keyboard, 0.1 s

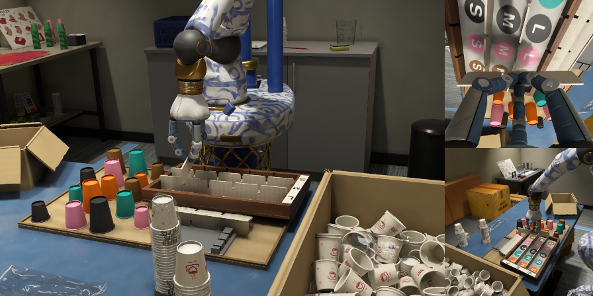R -93 421 1111, -6 100 -5, -59 -8 -80, 2, tips 0 -9 146, 7 3 146, -9 5 146. Base. Camera 546, -1 34 94, 100 4 0

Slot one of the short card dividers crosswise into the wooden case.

> a1 f3 w11 e4 x2
